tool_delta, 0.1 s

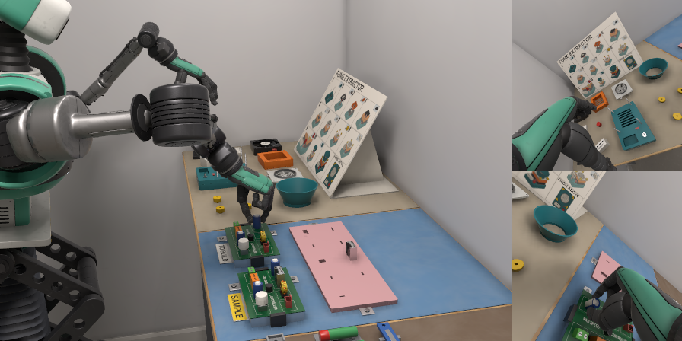R -20 573 1246, -1 100 -3, 99 2 12, 6, tips 15 31 124, 16 59 126, 7 45 63, -10 42 56, -22 42 51. L -190 389 1623, 0 100 0, -95 0 -32, 96, tips 15 12 123, 21 -106 124, 4 -106 125, -13 -107 122, -28 -104 102. Base. Camera 622, -1 35 94, 100 4 0

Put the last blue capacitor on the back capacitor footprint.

R500500500500500500503t500498500i500502500m500500500r500500500l501500500 L500500500 B500500500
